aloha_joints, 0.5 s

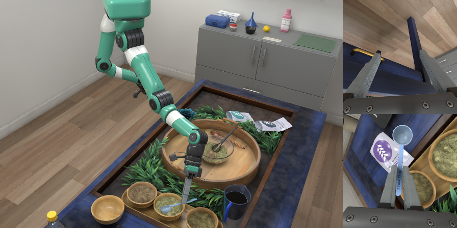R joints 68 42 44 147 68 133, 91 -745 936, -35 -49 -80, 12 82 -56, 11. L joints 0 -22 90 0 -39 0, 238 200 755, 48 0 -88, 0 100 0, 80. Torso joints 386. Base. Camera -253 -1595 1941, 26 79 -56, 96 -29 4
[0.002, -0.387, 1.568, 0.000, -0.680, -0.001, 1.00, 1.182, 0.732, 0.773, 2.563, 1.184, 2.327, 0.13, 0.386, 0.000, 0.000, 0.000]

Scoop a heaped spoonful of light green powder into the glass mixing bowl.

[0.003, -0.388, 1.568, 0.002, -0.680, -0.004, 1.00, 1.165, 0.408, 1.161, 2.657, 0.981, 2.568, 0.00, 0.386, 0.000, 0.000, 0.000]
